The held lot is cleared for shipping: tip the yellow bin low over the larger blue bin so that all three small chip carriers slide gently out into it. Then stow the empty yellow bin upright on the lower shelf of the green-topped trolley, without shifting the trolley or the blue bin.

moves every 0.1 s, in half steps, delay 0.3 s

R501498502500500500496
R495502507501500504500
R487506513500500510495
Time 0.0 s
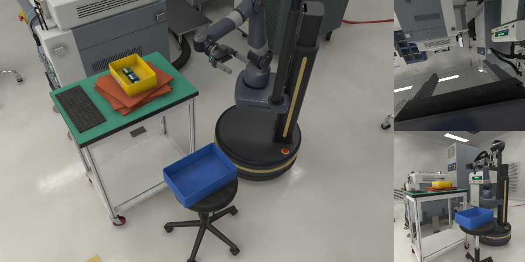C548 R546720541570507429570512570110e570691632

R475510523499500518500
R465516530501498527496
R453520540503498536500
R443524548501498543496
R434528555500498548500
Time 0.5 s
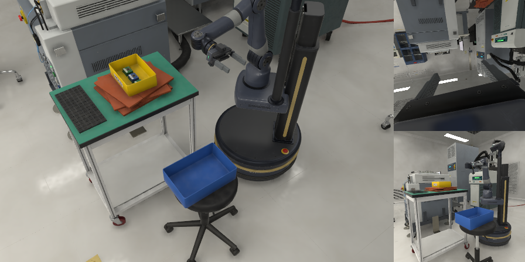C548 R541722545569517429568521571099e569691632

R422532562502498554496
R416530565502498557500
R414530566502498557496
R410528567502496557500
R408526568504496556496
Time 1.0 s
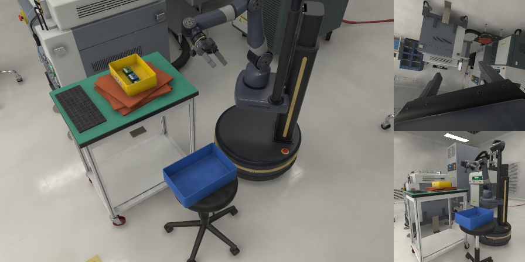C548 R521730560555547431550548572091e566692635

R407526569504496556500
R404524569503496559497
R404522569505496557500
R406518568506496556496
R406518568506494556500
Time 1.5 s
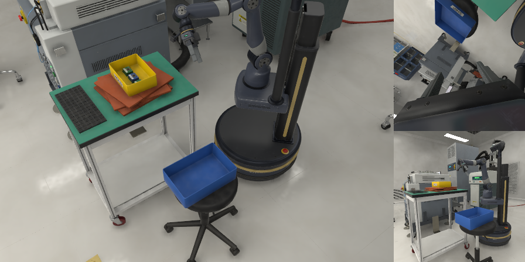C548 R496737578526571434517564575080e563692639

R401516569508494558496
R403514567510494554500
R402512570511494555496
R402512570514496556500
R404510569514496556496
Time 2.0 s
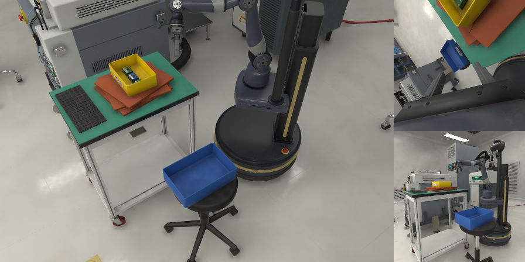C548 R470742596491579440480558579072e560693642

R404510569515494554500
R406508568516496552497
R410506564516496549500
R422504557515496544496
R435502547514498537500
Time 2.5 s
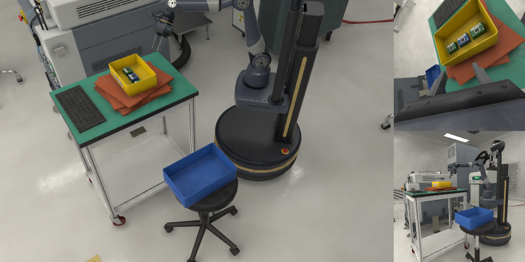C548 R444745615456573448453530583061e555695645

R447500537511500530496
R460500527507500522500
R472500520505500516500
R486498511503500510500
hold
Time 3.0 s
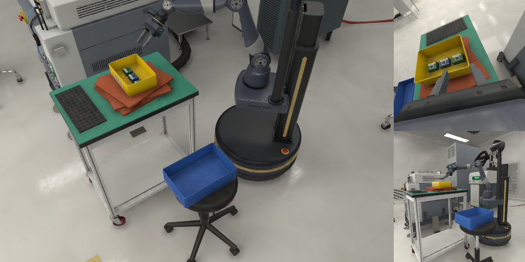C548 R428746627436562455445504583053e549697648

hold
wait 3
R503496500
hold
hold
R500500500500500500496
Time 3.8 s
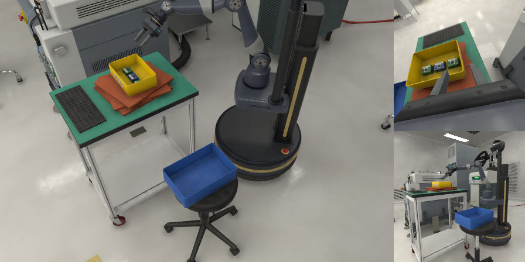C548 R426746628433560456445500583053e548698648

R489512496
R474524490500500500492
R462536484
R455544479500500500496
R456546477
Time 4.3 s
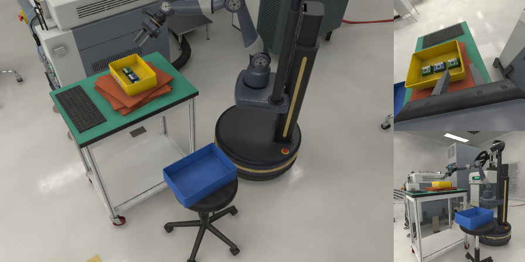C548 R423749627434560456445500583044e545699648

R461544477500500503496
R467540478
R470536478500500500495
R476530483
R481522489
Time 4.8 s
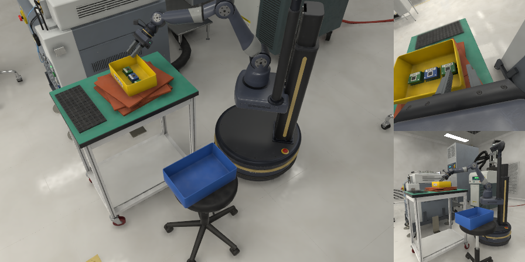C548 R411761621433560456445500583036e533707646

R491510495
hold
hold
R504498502500500500469
hold
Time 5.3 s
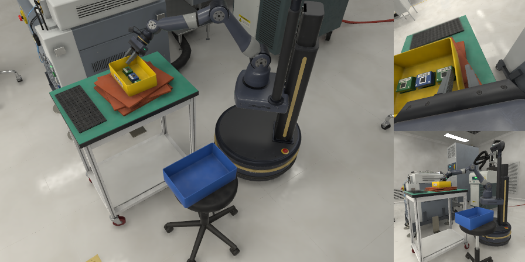C548 R407766618434560456445500583031e528711645

hold
hold
hold
hold
R503496500
R504482502
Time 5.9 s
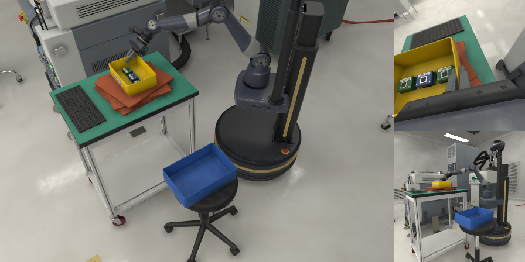C548 R407767618434561456445500583004e528711645

R505466503
R508452504
R509448505
R509456505496502501500
R507468505
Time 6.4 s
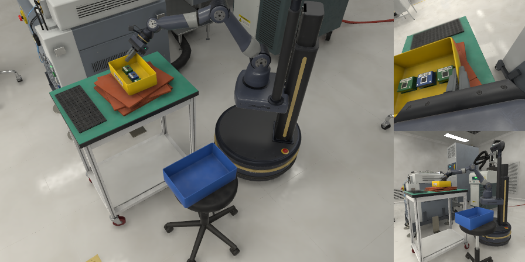C548 R408762619434561456445499583004e530709645

R504480502
hold
hold
hold
R511494491498502497500
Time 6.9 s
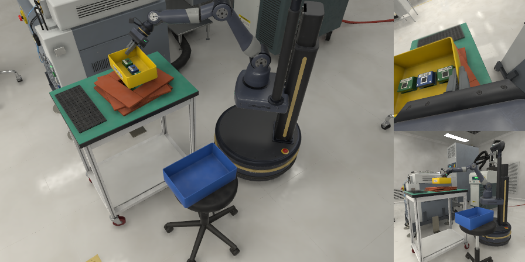C548 R409754619433560456445500584004e532707645

R521492481499504496500
R531488468502506493500
R537486460503508490500
R545484451503510488500
R553484442504514486500
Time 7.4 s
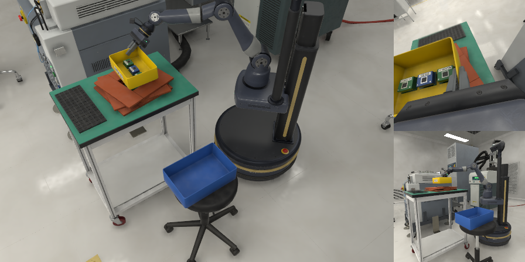C548 R412754615434563459448500585004e535705643

R564482433503516485500
R571482428502516483500
R575484427503518482500
R576488429503518482500
R578488428502520483500
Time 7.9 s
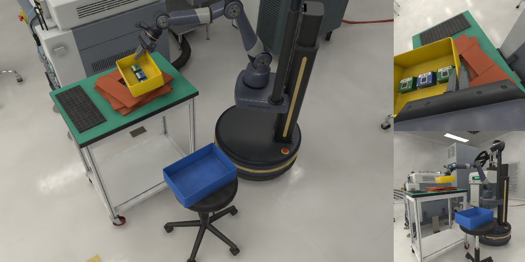C548 R427750599437573472460501591004e546699635

R581490428502520483500
R582492430501520482500
R580496434499522480500
R583500431499524480500
R583502431499524480500
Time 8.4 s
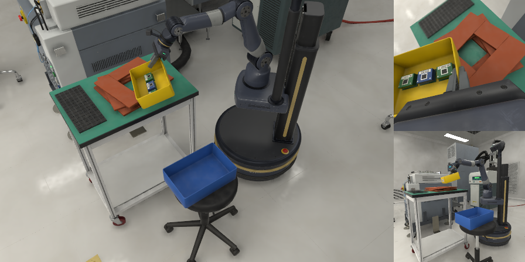C548 R445748581445582486476500597004e553697628

R584504433498524478500
R584510433495526478500
R583518434495528478500
R583524434494530477500
R581534435494530477500
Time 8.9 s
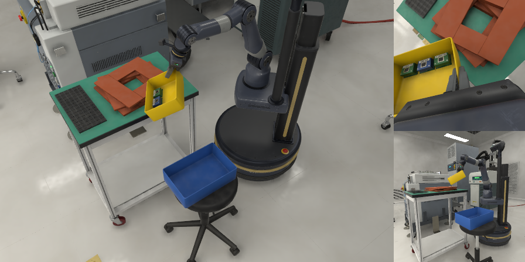C548 R470750560461592500502501600004e556699617

R581540435491532476500
R578544438490532475500
R575544437488532476500
R574550433487534474500
R573550429484534474500
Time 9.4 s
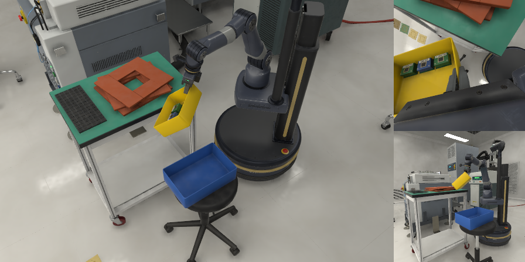C548 R491759543483598505532501595004e555704605

R569550429483532475500
R568552428481534477500
R563552429480534478500
R561552429478532479500
R554552434477528480500
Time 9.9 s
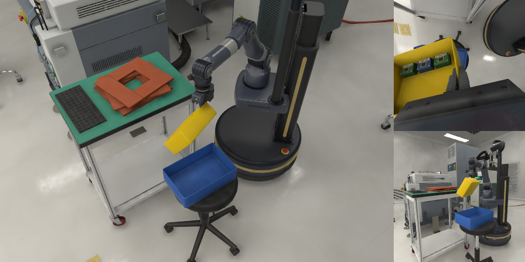C548 R509772525505600496557500582004e555709598

R545552441478526482500
R534550450479522483500
R526546459482516487500
R518542471483510491500
R512536483485508494500
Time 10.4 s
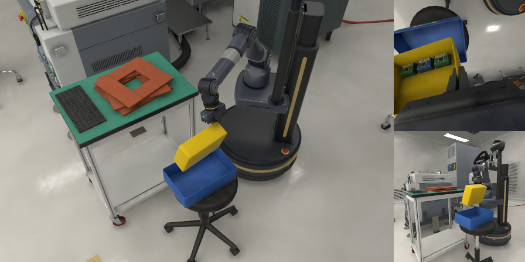C548 R525789506521594474579499562004e555713592

R507526489488506494500
R503518495492502496500
hold
R498502501
hold
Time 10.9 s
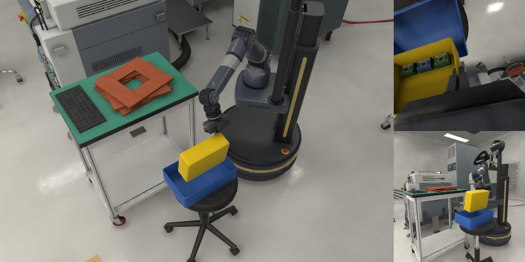C548 R528798501527589463583499556004e554715590

hold
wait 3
R500494503497500502500
hold
hold
R500498500
